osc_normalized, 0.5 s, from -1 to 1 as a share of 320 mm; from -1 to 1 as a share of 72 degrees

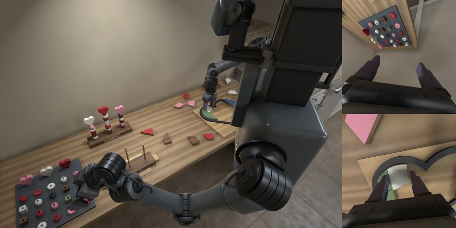R 244 -573 43, 0 0 -100, -65 -76 1, 55. L 578 332 298, 70 11 -71, -27 95 -12, 94. Base. Camera 178 566 903, 22 -74 -64, -96 -28 -1

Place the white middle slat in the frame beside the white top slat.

[-0.054, -0.097, 0.051, -0.001, 0.000, -0.200, -0.38, 0.000, 0.000, 0.000, 0.000, 0.000, 0.000, -1.00, 0.000, 0.000, 0.000]
